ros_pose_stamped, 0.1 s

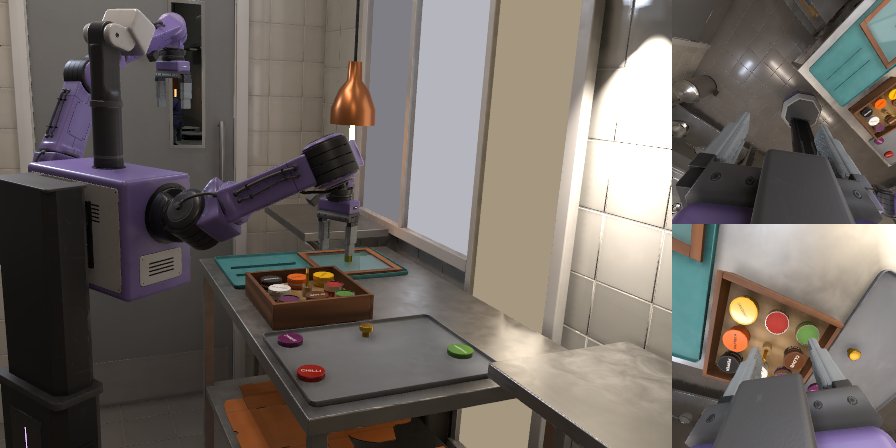R 479 -305 155, 0 0 -100, 1 -100 0, 66. L 499 309 472, 0 0 -100, 0 -100 0, 94. Base. Camera -774 -1154 561, 81 55 -22, 57 -82 4
right_pose: {position: {x: 0.4793, y: -0.3048, z: 0.1548}, orientation: {x: -1.000, y: -0.004, z: -0.002, w: 0.001}}
right_gripper: {position: 0.0661}
left_pose: {position: {x: 0.4986, y: 0.3094, z: 0.4721}, orientation: {x: 1.000, y: 0.000, z: 0.000, w: 0.000}}
left_gripper: {position: 0.0940}
base: {forward: 0.0000, left: 0.0000, turn_left: 0.000}

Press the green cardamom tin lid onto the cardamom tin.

right_pose: {position: {x: 0.4662, y: -0.3717, z: 0.1406}, orientation: {x: -1.000, y: 0.018, z: 0.003, w: -0.002}}
left_pose: {position: {x: 0.4987, y: 0.3093, z: 0.4721}, orientation: {x: 1.000, y: 0.000, z: 0.000, w: 0.000}}
